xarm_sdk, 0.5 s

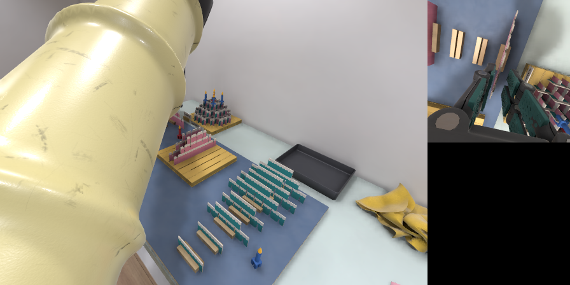R 978 48 906, -1 0 -100, 85 -53 -1, 22. Camera 232 -288 1229, 83 18 -53, 25 -97 6
arm.set_servo_cartesian([977.6, 48.3, 906.2, -179.4, 0.1, 58.1])
arm.set_gripper_position(167)

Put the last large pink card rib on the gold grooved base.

arm.set_servo_cartesian([978.1, 48.0, 899.2, -179.5, 0.0, 58.0])
arm.set_gripper_position(0)
